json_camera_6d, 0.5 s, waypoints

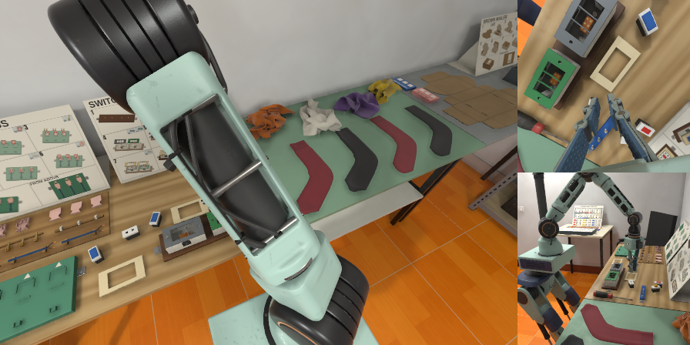R -178 38 751, 0 66 75, -96 -20 18, 19. Base. Camera 687, 0 -65 -76
{"arm": {"position": [-0.178, 0.038, 0.751], "rotation": [-0.268, 0.727, -0.632, -0.963, -0.199, 0.179], "gripper": 0.019}, "base": [0.000, 0.000, 0.000]}

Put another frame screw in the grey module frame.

{"arm": {"position": [-0.139, -0.017, 0.802], "rotation": [0.745, 0.507, -0.433, -0.667, 0.566, -0.484], "gripper": 0.019}, "base": [0.000, 0.000, 0.000]}
